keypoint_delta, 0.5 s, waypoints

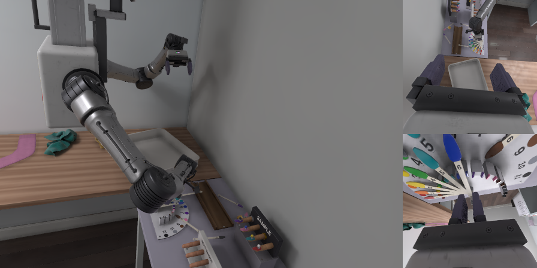R -45 749 857, -39 91 -16, 35 -2 -94, 14. L -61 308 1251, 26 60 -76, -95 4 -30, 94. Base. Camera 1614, 6 45 89, 99 -14 0

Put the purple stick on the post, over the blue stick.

R578466567599526497571511486 L500500500
